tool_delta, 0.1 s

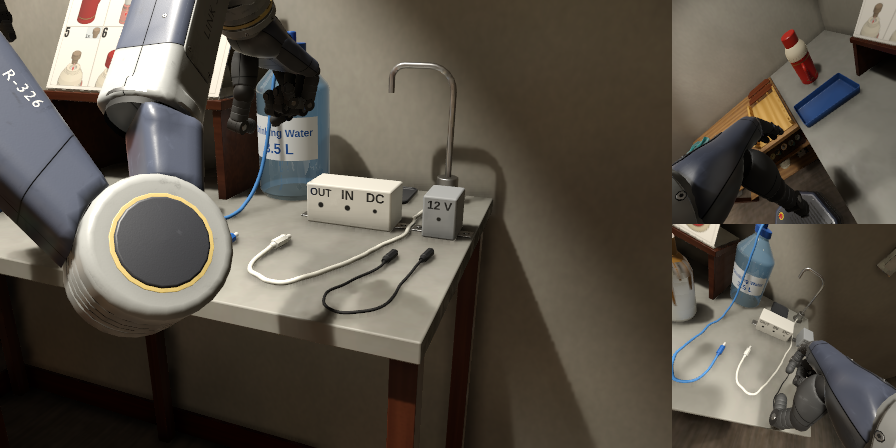R -84 125 658, -11 99 7, 55 0 84, 19, tips 16 23 106, 17 70 106, 6 44 73, -10 41 65, -21 39 59. L -459 17 770, 3 100 1, 92 -3 -40, 96, tips 15 12 123, 21 -106 124, 4 -106 125, -13 -107 122, -28 -104 102. Camera 331, 0 34 94, 100 0 0

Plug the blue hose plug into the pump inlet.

R514507518497504517499t500499500i500499501m500500500r500500501l501500501 L500500500500500500500
